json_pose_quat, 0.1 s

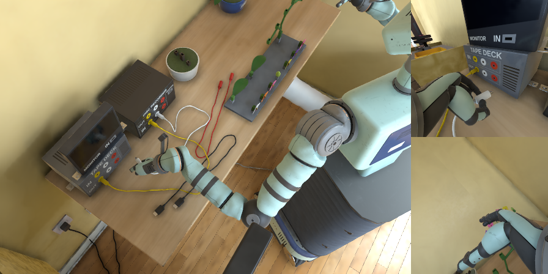R 489 -127 325, 7 99 12, 98 -9 19, 81, tips 13 -10 103, 18 89 104, 3 90 105. L 311 703 49, 59 9 -80, 15 -99 0, 3, tips 15 -27 90, 15 -48 92, 6 -38 53. Base. Camera -211 701 1182, 41 -20 -89, -44 -90 0
{"right": {"position": [0.489, -0.127, 0.325], "rotation": [0.457, -0.440, -0.497, -0.592], "gripper": 0.081, "thumb": [0.013, -0.010, 0.103], "index": [0.018, 0.089, 0.104], "middle": [0.003, 0.090, 0.105]}, "left": {"position": [0.311, 0.703, 0.049], "rotation": [0.025, -0.947, -0.070, -0.311], "gripper": 0.003, "thumb": [0.015, -0.027, 0.090], "index": [0.015, -0.048, 0.092], "middle": [0.006, -0.038, 0.053]}, "base": [0.000, 0.000, 0.000]}

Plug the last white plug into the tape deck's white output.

{"left": {"position": [0.299, 0.748, 0.037], "rotation": [0.051, -0.941, -0.131, -0.307], "gripper": 0.000, "thumb": [0.017, -0.036, 0.087], "index": [0.017, -0.039, 0.086]}}
